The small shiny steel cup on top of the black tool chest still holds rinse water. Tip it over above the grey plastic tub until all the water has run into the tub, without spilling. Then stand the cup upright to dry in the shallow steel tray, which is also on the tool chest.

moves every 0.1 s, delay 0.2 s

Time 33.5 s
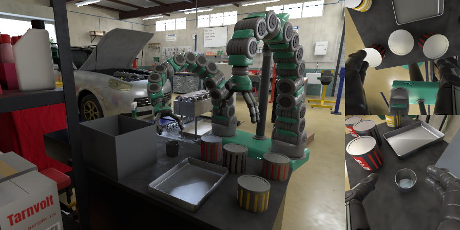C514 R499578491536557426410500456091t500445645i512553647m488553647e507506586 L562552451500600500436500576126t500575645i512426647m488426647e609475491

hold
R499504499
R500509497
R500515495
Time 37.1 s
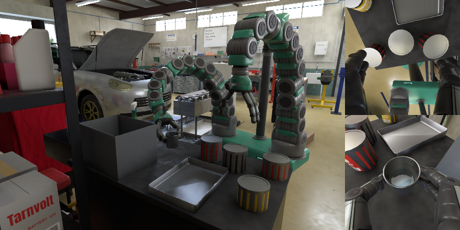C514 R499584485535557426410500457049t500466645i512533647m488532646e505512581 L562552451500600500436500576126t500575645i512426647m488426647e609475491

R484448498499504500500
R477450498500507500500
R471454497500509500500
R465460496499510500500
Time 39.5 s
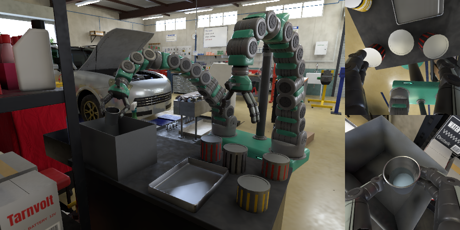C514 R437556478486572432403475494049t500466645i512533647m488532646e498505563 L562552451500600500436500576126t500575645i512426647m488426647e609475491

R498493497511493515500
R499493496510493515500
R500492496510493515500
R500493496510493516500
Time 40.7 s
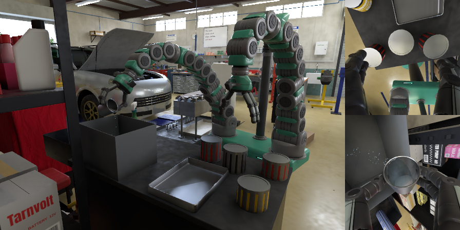C514 R436547474450574454447432449049t500466645i512533647m488532646e516498548 L562552451500600500436500576126t500575645i512426647m488426647e609475491

R505494496505493518500
R505495496505493518500
R505495497505494518500
R505496497505494518500
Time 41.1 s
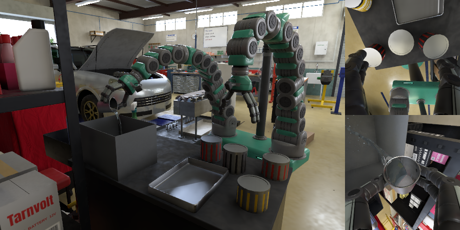C514 R437544472437563454471426439049t500466645i512533647m488532646e527496546 L562552451500600500436500576126t500575645i512426647m488426647e609475491

R506496497504493518500
R506498497503493518500
R506498498503493518500
R506497498503493518500
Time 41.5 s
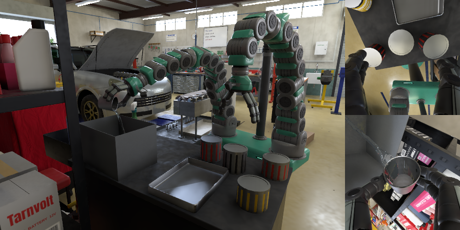C514 R439543471427548451498427432049t500466645i512533647m488532646e537497545 L562552451500600500436500576126t500575645i512426647m488426647e609475491

R506499498502493518500
R506499498501493518500
R505501499501494517500
R505500499500494516500e510516494
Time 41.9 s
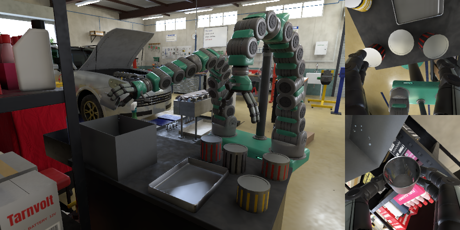C514 R441541470422529444524432431049t500466645i512533647m488532646e544501543 L562552451500600500436500576126t500575645i512426647m488426647e609475491

R504501500500495514500
R503499500500496511500
R503500499500497509500
R502501500499498506500
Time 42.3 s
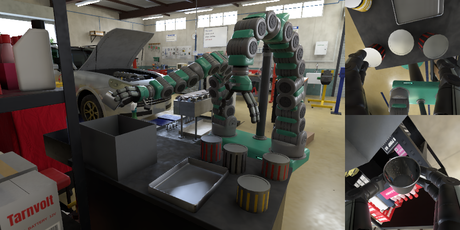C514 R443541469422513438544440433049t500466645i512533647m488532646e548507541 L562552451500600500436500576126t500575645i512426647m488426647e609475491

R501500501499499504500
hold
hold
hold
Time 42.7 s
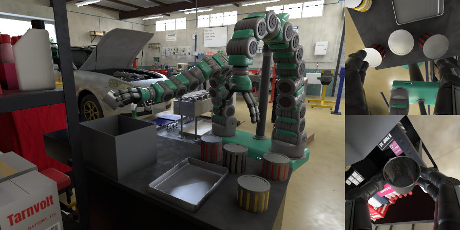C514 R444541469423506436550443435049t500466645i512533647m488532646e550511540 L562552451500600500436500576126t500575645i512426647m488426647e609475491

hold
hold
hold
hold
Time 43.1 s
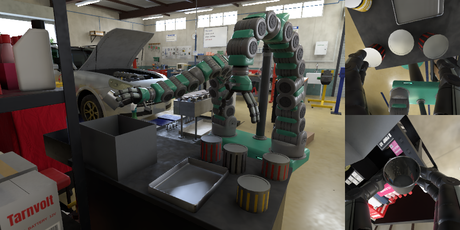C514 R444541469423506436550443435049t500466645i512533647m488532646e550512540 L562552451500600500436500576126t500575645i512426647m488426647e609475491

R500498499500500497500
R501496499501501493500
R503495498501503486500
R504494497500505479500
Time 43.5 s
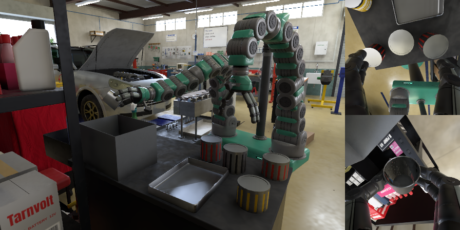C514 R444540469423508436548442435049t500466645i512533647m488532646e549511540 L562552451500600500436500576126t500575645i512426647m488426647e609475491

R508495494500507474500
R513495491499507471500
R518498488498507469500
R522500485498507468500
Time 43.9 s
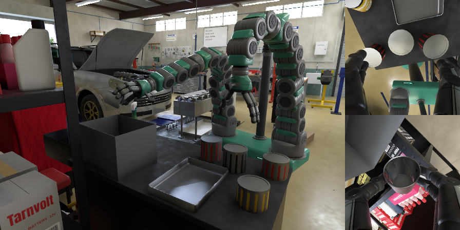C514 R447539467425532442522430432049t500466645i512533647m488532646e547499544 L562552451500600500436500576126t500575645i512426647m488426647e609475491

R527503480497507469500
R531505478496507470500
R535508476495507470500
R537512475494507471500
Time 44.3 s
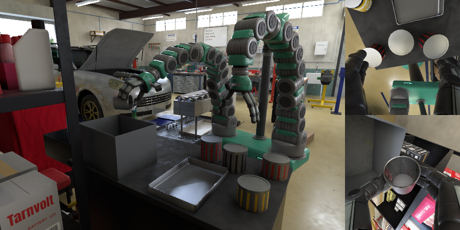C514 R458540460440561448482426435049t500466645i512533647m488532646e543492544 L562552451500600500436500576126t500575645i512426647m488426647e609475491

R539515473493506472500
R540517472493506472500
R540522473492506472500
R540521473491506473500
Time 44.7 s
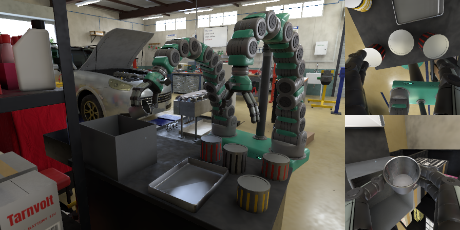C514 R474545449464576446446436445049t500466645i512533647m488532646e538493539 L562552451500600500436500576126t500575645i512426647m488426647e609475491

R540523474491506473500
R538526474490507474500
R536529476489507474500
R534532478488507473500
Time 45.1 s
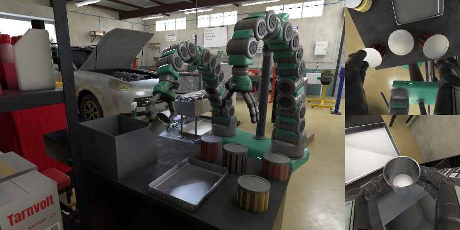C514 R492555438490578439420457459049t500466645i512533647m488532646e534497534 L562552451500600500436500576126t500575645i512426647m488426647e609475491

R531533481488507473500
R528537483488507475500
R525540485489506480500
R521544487492506487500
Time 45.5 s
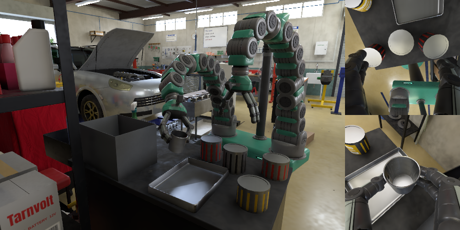C514 R507568429511566426405486473049t500466645i512533647m488532646e530504533 L562552451500600500436500576126t500575645i512426647m488426647e609475491

R515543491496504493500
R509538495
R505532498
R502525499
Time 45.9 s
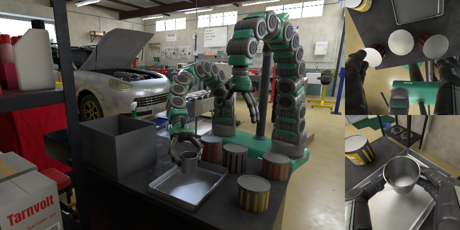C514 R514586423516556419402500481049t500466645i512533647m488532646e526517532 L562552451500600500436500576126t500575645i512426647m488426647e609475491

R500516500
R500509500
hold
hold
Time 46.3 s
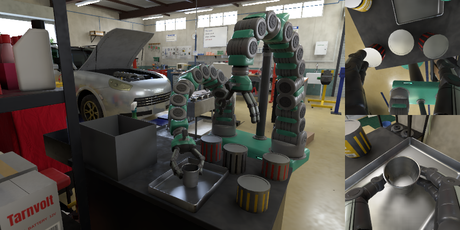C514 R516595423516556419402500480049t500466645i512533647m488532646e524524530 L562552451500600500436500576126t500575645i512426647m488426647e609475491

R500501500501500500500
hold
Rt500514497i500488498
Rt500506499i500494499m500495499
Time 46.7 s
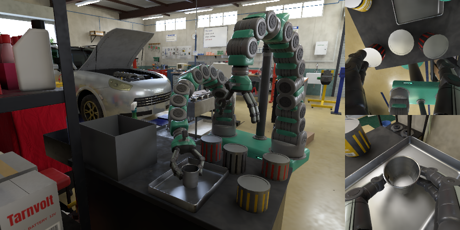C514 R515596423516557419402500480049t500466645i512533647m488532646e524524530 L562552451500600500436500576126t500575645i512426647m488426647e609475491

Rt500499500i500501500m500501500
Rt500499500
Rt500499500i500502500m500502500
Rt500498500i500502500m500502500
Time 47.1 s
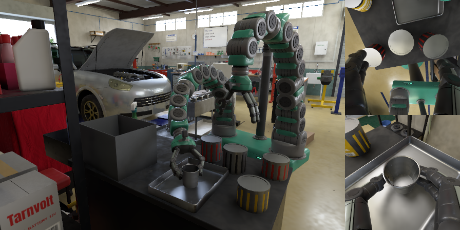C514 R515596423516557419402500480052t500465645i512534647m488533646e525524530 L562552451500600500436500576126t500575645i512426647m488426647e609475491

Rt500496500i500504500m500504500
Rt500494500i500506500m500506500
Rt500496500
Rm500504500
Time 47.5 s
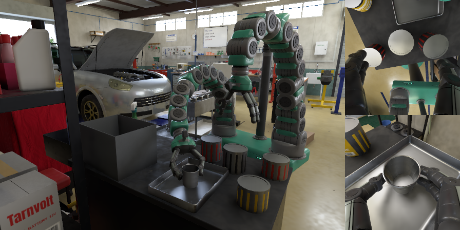C514 R515596423516557419402500480057t500462645i512537647m488536646e525524530 L562552451500600500436500576126t500575645i512426647m488426647e609475491

Ri500501500m500502500
R500497502t500494500i500506500m500507500
R499493504t500488500i500511500m500512500
R498486507t500488500i500512500m500512500
